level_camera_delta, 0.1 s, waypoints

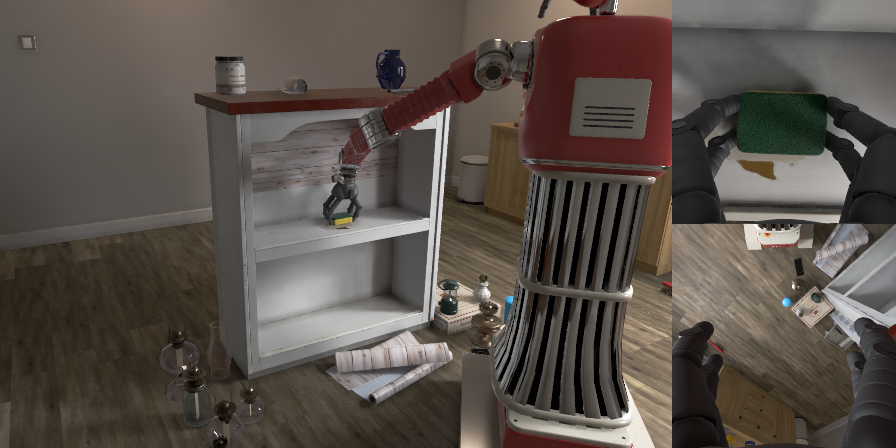R 694 -101 1713, 0 100 0, -97 0 24, 126, tips 18 -74 147, 18 74 147, -18 74 147, -18 -74 147. L 24 598 1859, -12 97 20, 87 1 49, 73, tips 18 44 147, 18 -45 146, -18 -49 146, -18 42 145. Camera 1082, 0 32 95, 100 -1 0

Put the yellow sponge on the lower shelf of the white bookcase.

R500500500 L520505505501500499497t500499500i500501500m500501501r500503501
